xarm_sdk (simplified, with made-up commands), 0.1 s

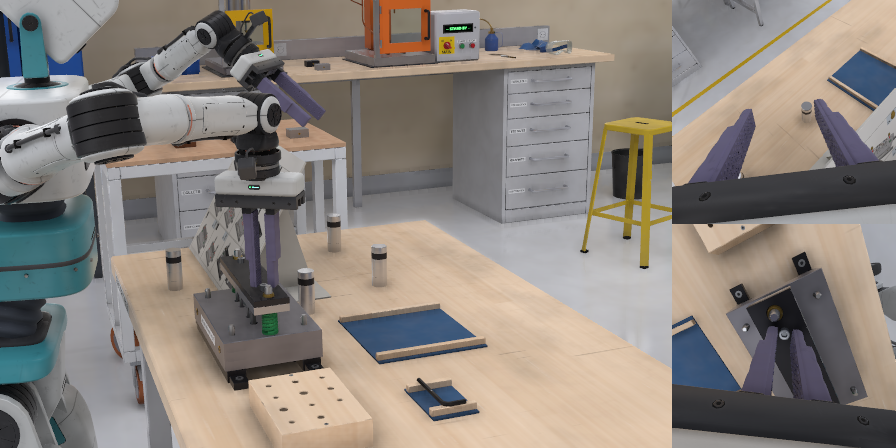R 416 -265 145, 0 1 -100, -91 40 0, 17. L 556 192 322, 67 -37 -64, -48 -88 0, 72. Base. Camera 307 -1744 636, 14 95 -27, 99 -16 -3
right.set_servo_cartesian([416.0, -265.1, 144.6, -179.9, 0.4, -113.8])
right.set_gripper_position(110)
left.set_servo_cartesian([555.5, 192.4, 321.8, 179.8, -50.3, -28.4])
left.set_gripper_position(476)
base.move(0.0, 0.0, 0.0)

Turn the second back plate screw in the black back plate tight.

right.set_servo_cartesian([413.5, -263.9, 144.3, -179.9, 0.4, -87.1])
right.set_gripper_position(170)
left.set_servo_cartesian([555.6, 192.2, 321.7, 179.8, -50.3, -28.5])
base.move(0.0, 0.1, 0.0)
